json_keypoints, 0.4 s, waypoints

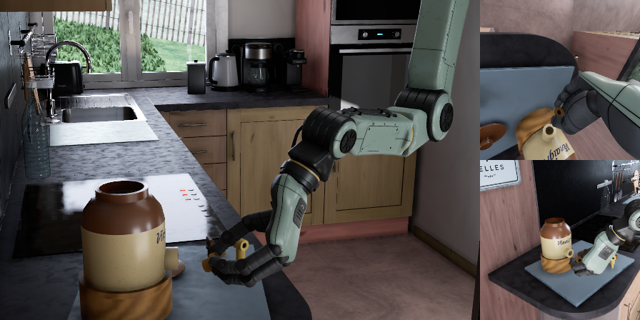R 510 414 101, 90 -3 -44, -29 71 -64, 20, tips 19 37 148, 28 75 150, 4 77 150, -16 70 146. Camera 440 1354 514, 5 -97 -26, -100 -5 0
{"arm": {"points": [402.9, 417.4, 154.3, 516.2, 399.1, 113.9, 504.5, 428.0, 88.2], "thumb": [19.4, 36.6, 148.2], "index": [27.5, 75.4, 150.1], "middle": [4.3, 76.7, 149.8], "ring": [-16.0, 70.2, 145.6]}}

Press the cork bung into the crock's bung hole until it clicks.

{"arm": {"points": [398.4, 399.4, 130.1, 517.7, 399.1, 112.1, 512.0, 414.4, 92.4], "thumb": [20.7, 57.5, 141.3], "index": [26.5, 60.9, 145.1], "middle": [6.3, 67.7, 146.8], "ring": [-16.0, 70.1, 145.6]}}
